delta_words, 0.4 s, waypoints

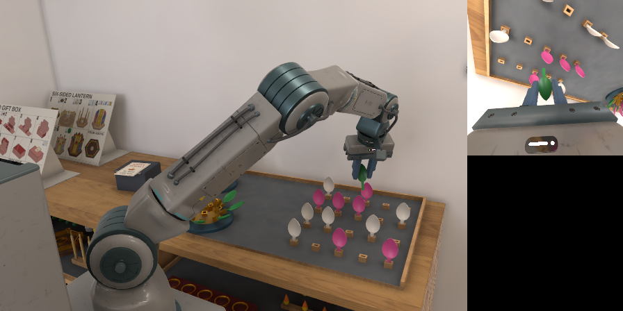R 322 430 1017, -1 92 38, -100 1 -3, 26. Base. Camera 568, -2 33 94, 100 5 0

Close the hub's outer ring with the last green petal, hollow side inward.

R left 127 near 15 tipnear 11 ccw 30 tipright 3 close 3 B499500500
